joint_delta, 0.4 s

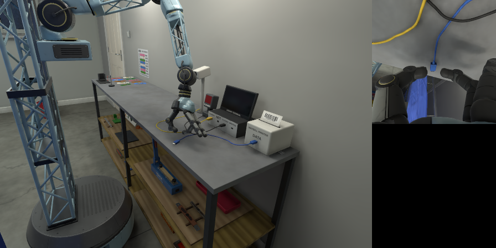R joints 7 68 -29 105 23 20 13, 507 -380 43, -25 -26 -93, 56 -83 8, 28, tips 0 -27 158, 30 122 159, 0 24 160, -30 125 157. Torso joints 713. Camera 109 -1228 480, 42 82 -38, 90 -44 2

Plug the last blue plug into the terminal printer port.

R512508505496498489492499t500500500i500503498m500501500r500500500
